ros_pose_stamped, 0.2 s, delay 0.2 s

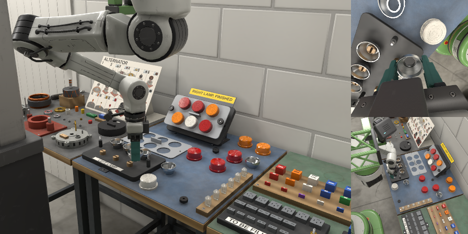R 485 240 88, 0 0 -100, -70 -71 0, 52. Base. Camera -261 -526 613, 73 59 -35, 63 -78 2
pose: {position: {x: 0.4850, y: 0.2396, z: 0.0885}, orientation: {x: 0.926, y: -0.378, z: -0.001, w: 0.001}}
gripper: {position: 0.0519}
base: {forward: 0.0000, left: 0.0000, turn_left: 0.000}

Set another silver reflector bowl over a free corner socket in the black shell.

pose: {position: {x: 0.4871, y: 0.3396, z: 0.0851}, orientation: {x: 0.926, y: -0.377, z: 0.000, w: 0.000}}
gripper: {position: 0.0470}
base: {forward: 0.0001, left: 0.0000, turn_left: 0.000}
